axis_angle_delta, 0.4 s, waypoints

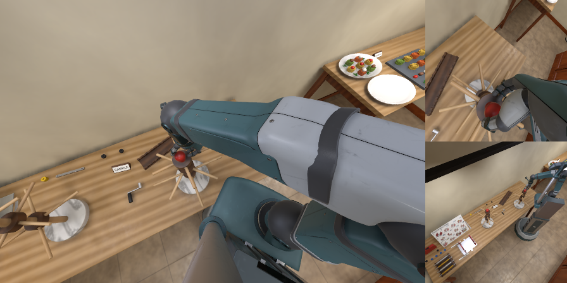R 116 387 1232, -42 43 -80, 56 -57 -60, 50, tips 15 15 125, 25 81 125, 7 79 125. Base. Camera -4 201 1736, 38 19 -90, 45 -89 0

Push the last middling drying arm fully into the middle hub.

position: -0.3 0.0 0.5; rotation: -0.11 -0.99 0.09 0.3; gripper: 4.9; thumb: 0.0 -0.3 0.0; index: -0.3 -1.0 -0.1; middle: 0.0 0.3 0.0
base: 0.0 0.0 0.0
